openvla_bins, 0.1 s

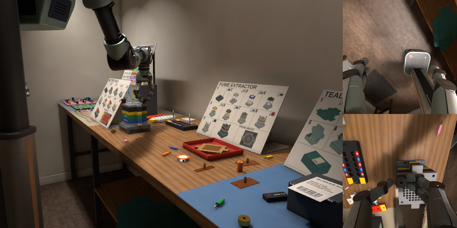R -141 -82 1410, 1 98 18, -85 10 -52, 26, tips 0 -22 145, 12 21 146, -12 21 147. L -758 -100 1281, 0 98 18, 99 2 -13, 126, tips 0 75 145, 12 -74 147, -12 -74 147. Base. Camera 350, 0 -98 -18

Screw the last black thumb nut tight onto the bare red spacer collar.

128 128 128 128 95 122 34 128 128 128 128 128 128 128 128 128 128 128 128 128 128 128 255 128 128 128 128 128 128 128 128 128 128 128 128
